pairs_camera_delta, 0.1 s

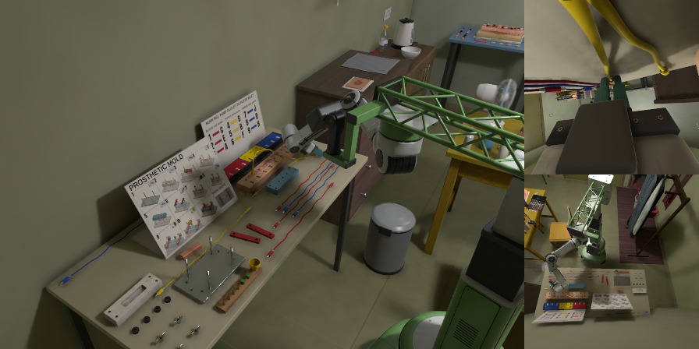R 286 -108 2025, 71 35 62, -40 -52 75, 11. Base. Camera 1086, -1 -82 -57

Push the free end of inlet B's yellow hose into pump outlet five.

position x=+0 y=-5 z=-3 rotation rx=+0.0 ry=-0.4 rz=+0.6 grip=-11 | base forward=+0 left=+0 turn_left=+0.0
